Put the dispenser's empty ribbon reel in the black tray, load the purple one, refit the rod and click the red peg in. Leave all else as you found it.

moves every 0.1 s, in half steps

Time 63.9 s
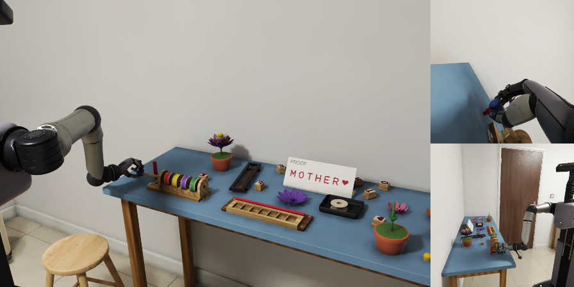C521 R420677636559568544535430561016t513524604i520553605m506553605r492534549e399599568

R531490481503502505500
R546492470
R556496464
R563498462r500501499
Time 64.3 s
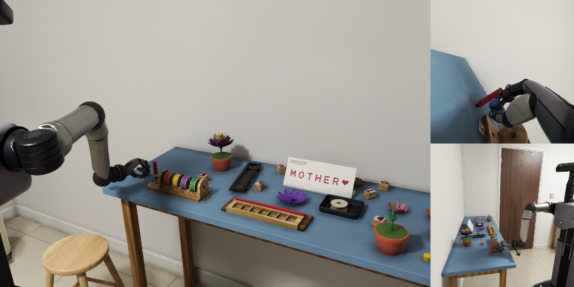C521 R429676631558569544537430560016t513524604i520553605m506553605r492535548e403595567

R560500463
R554500466500502500500
R537500474
R520500484
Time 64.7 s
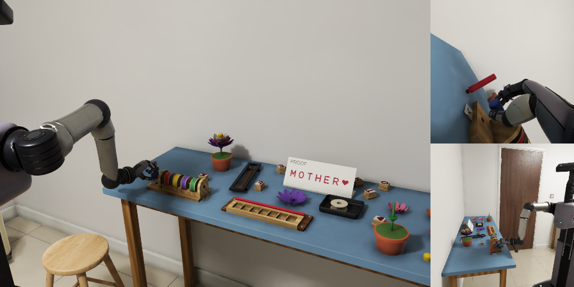C521 R437676626558569544538430560016t513524604i520553605m506553605r492536547e407593566

hold
hold
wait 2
R502500499
R507500496
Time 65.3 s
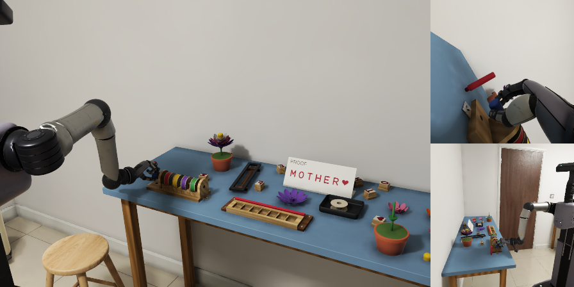C521 R438676626558568544538430560016t513524604i520553605m506553605r492536547e408593566

R510500492
R513500491
R512500493
R512500493
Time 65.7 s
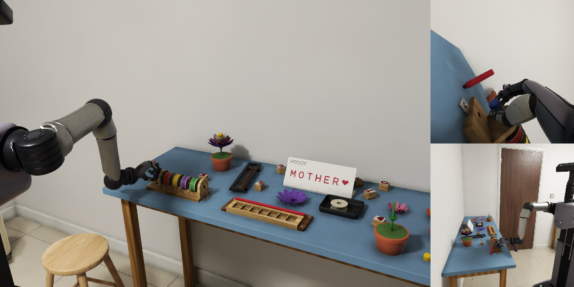C521 R440676625558568544538430560016t513524604i520553605m506553605r492536547e409593566

R512500493
R513500491
R514500491
R514500493
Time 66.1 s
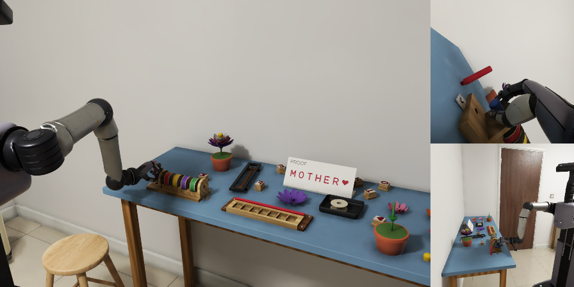C521 R442676623558569544538430560016t513524604i520553605m506553605r492536547e410593565

R510500494
hold
R502500499
hold
hold
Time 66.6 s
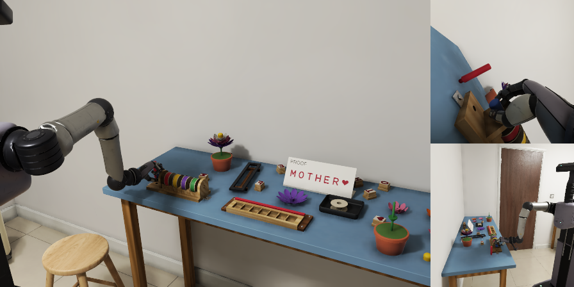C521 R443676623558569544538430560016t513524604i520553605m506553605r492536547e411592565

R500498500
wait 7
Rt501519494i498492498m499490496
Rt500509498i499496499m500495498
Rt500499500i500501500m500501500
Rt500498500i501502500m500502500
Rt500498500i500503500m500503500
Rt500497500i500504500m500504500
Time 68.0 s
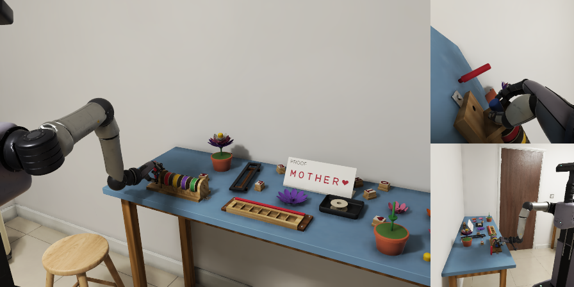C521 R443676623558569544538430560022t513521605i520555605m506555605r492536547e411592565

Ri500503500
Rm500503500
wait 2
Rm500499500
Rm500499500
R496498499
hold
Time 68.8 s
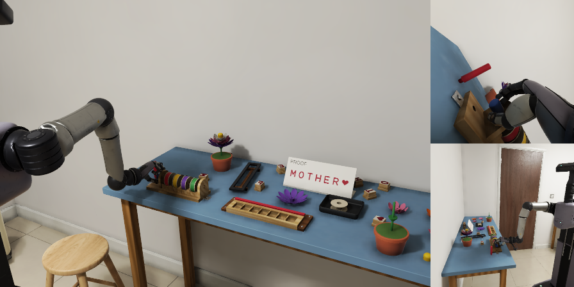C521 R443676623558569544538430560026t513519605i521558605m506558605r492536547e411592565

Rm500501500
Rr500499504
Ri500501500
Rr500500505
Rt500501500r500499505
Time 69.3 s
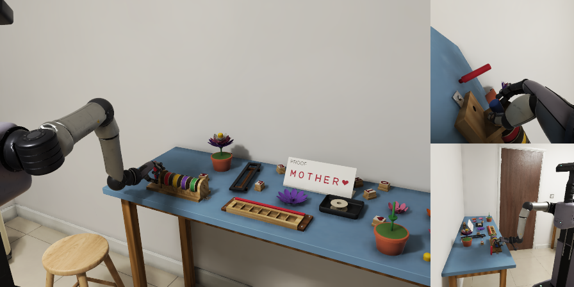C521 R443676623558569544538430560027t513519605i521559605m506559605r492535551e411592565

hold
R489488493i499500500r500499503
R477474486
R469462492495498505500
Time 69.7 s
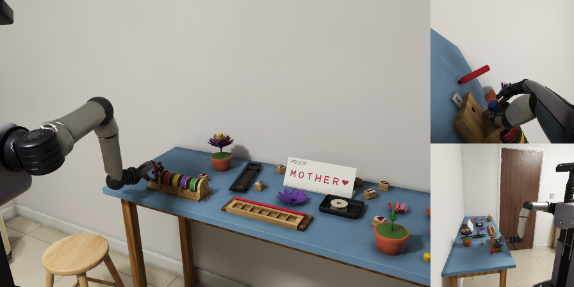C521 R441675622558569544538430560027t513520605i520559605m506559605r492534555e410590565

R469456509488498514500t499500500
R477462525480496524500
R487472538474494531500
R496480542471494534500
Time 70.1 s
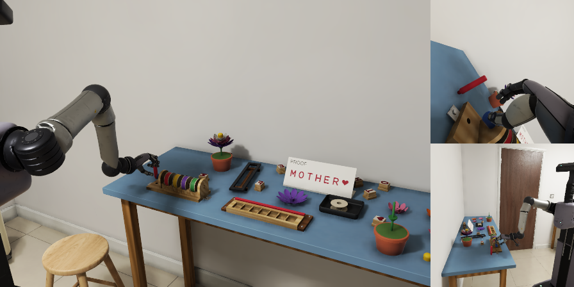C521 R437669625549579537544441568027t512520605i520559605m506559605r492534555e411580563

R499482545471492534500
R501482546471494534500
R501482546471494534500
R499484545471494534500
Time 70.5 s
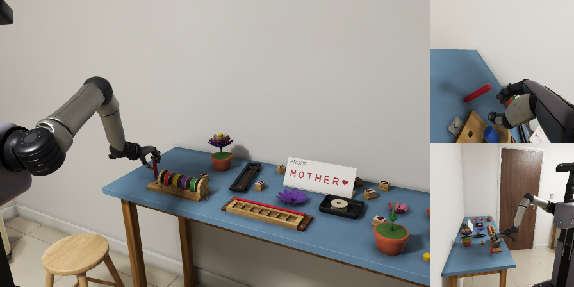C521 R437667632530593523551464578027t512520605i520559605m506559605r492534555e413574560

R500486543471494534500
R498484541474494531500
R494484540481492526500
R493484537486492523500
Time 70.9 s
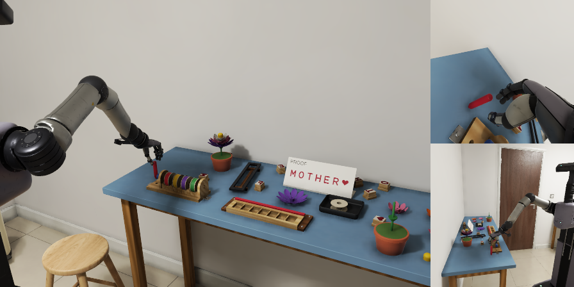C521 R437665639511599508553487584027t512520605i520559605m506559605r492534555e409574561

R495490530487494519500
R501492521488496518500
R502496511489498512500
R501496504494498507500
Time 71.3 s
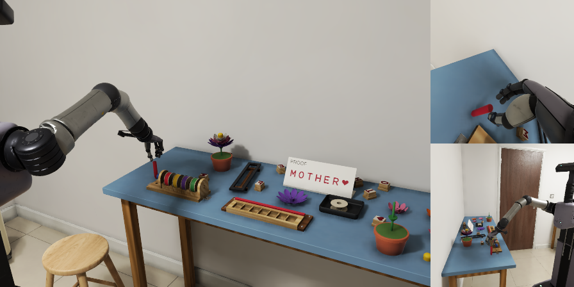C521 R436664644501600501552499585027t512520605i520559605m506559605r492534555e419580559

hold
hold
hold
hold
hold
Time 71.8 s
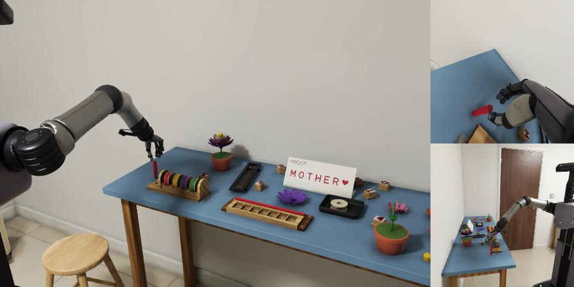C521 R436664644499600500552500586027t512520605i520559605m506559605r492534555e420581559

R495510497
R493522496500500498500
R491532496
R492530498
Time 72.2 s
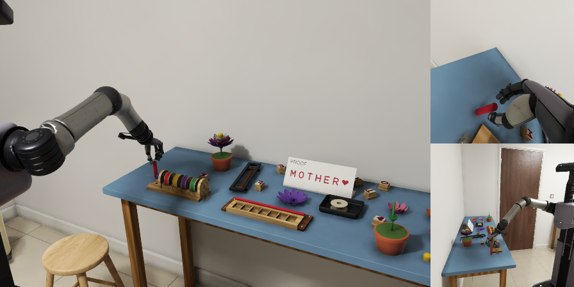C521 R436668643500600500552500586027t512520605i520559605m506559605r492534555e419582560

R496530499
R499526498
R499518498
hold
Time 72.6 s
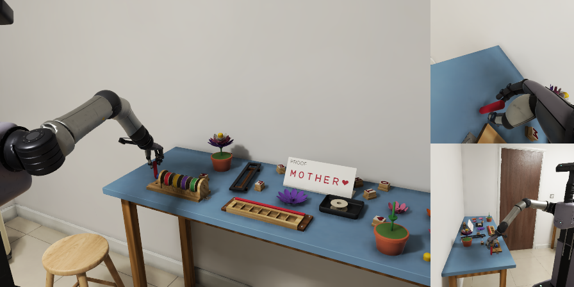C521 R435672643500600500552500586027t512520605i520559605m506559605r492534555e418585561

hold
Rt500505500i500497500m500496500
Rt500506500i500496500m500495500
Ri500496500
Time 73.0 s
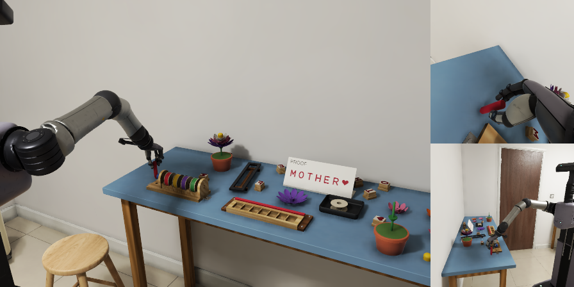C521 R435673643500600500552500586019t512524605i520556605m506555605r492534555e418586561

Rt500505500i500496500m500495500
Rt500505500i500496500m500495500
Rt500505500i500496500m500495500
Rt500501500i500496500m499495500
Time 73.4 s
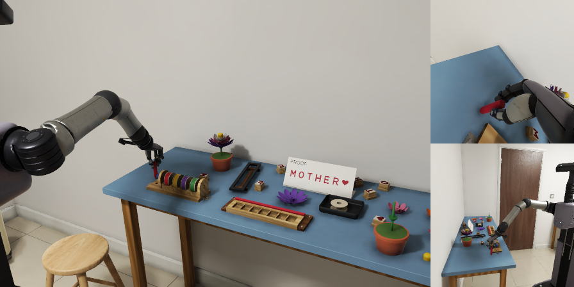C521 R435673643500600500552500586011t513527605i520552605m506551606r492534555e418586561

Rt500502499i500499500m499499499
R498498500t501507497i500498499m499498498r500500499
Rt501510497m500498498r500500497
Ri499497499
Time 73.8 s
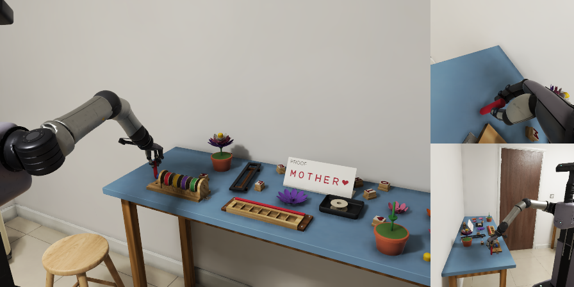C521 R435673643500600500552500586009t513529604i520552605m505550605r492534553e418586561

Rt500507499
Rr500500498
Rt500506498i499495498r500500498
hold
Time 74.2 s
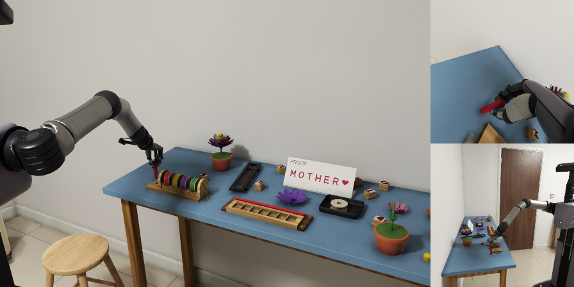C521 R435673643500600500552500586009t513529605i520552605m505550605r492534551e418586561

Ri500496499r500500498
hold
R499488498t501510497i499494499m500496499r500501498
R499468494t501512496i499493498m500495498
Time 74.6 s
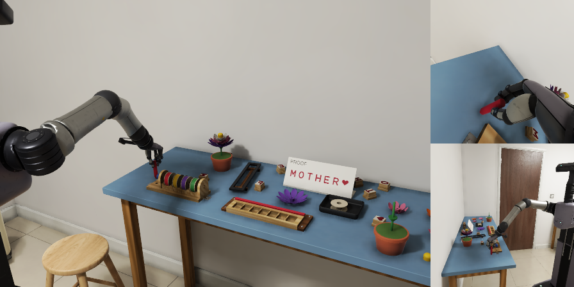C521 R435672643500600500552500586009t513529604i520552605m505550605r492535549e418585561

R501458480
R506466456m500495498r500501499
R509480436
R512492425
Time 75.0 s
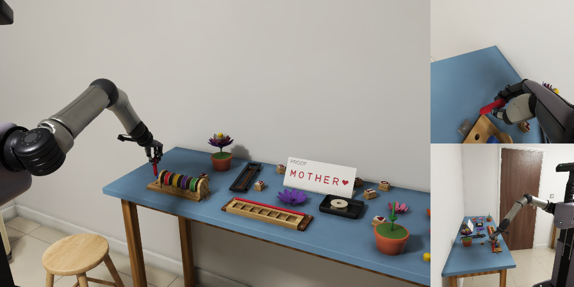C521 R437667636500600501551499586009t512530604i520552605m505550605r492536548e418576559

R511500429
R510508441
R507506461
hold
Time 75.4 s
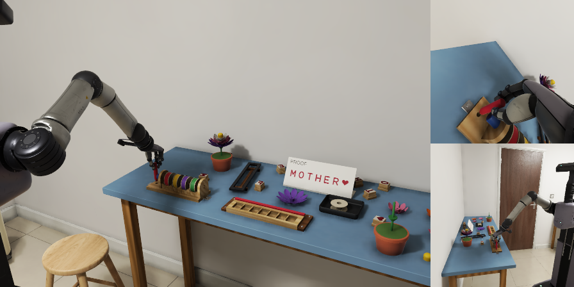C521 R439668627500600500551500586009t512530604i520552605m505550605r492536548e405570561

hold
hold
hold
hold
hold
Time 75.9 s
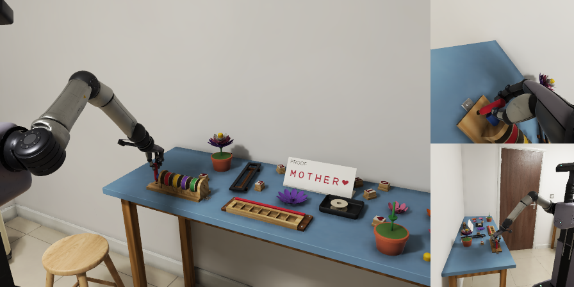C521 R439668626500600500552500586009t512530604i520552605m505550605r492536548e403570561

hold
R496502493502500500500i498493497r500501499e485502504
R496502491506500501500e474502506
R496500491510500500500e467506508
